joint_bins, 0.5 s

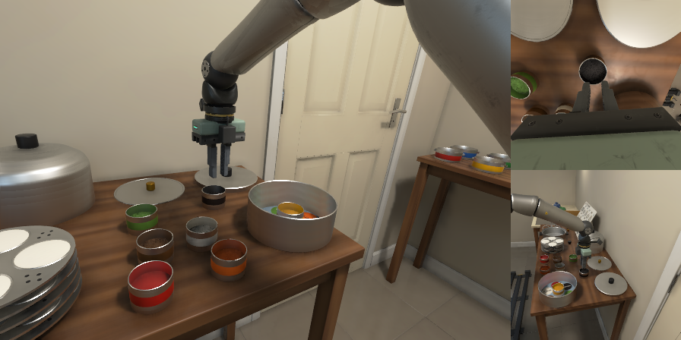R joints -17 38 -8 78 6 65 2, 629 125 93, 0 0 -100, 11 -99 0, 19. Torso joints 433. Camera 96 353 306, 80 -50 -33, -50 -86 7

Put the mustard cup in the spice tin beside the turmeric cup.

128 134 129 125 128 126 128 43 128
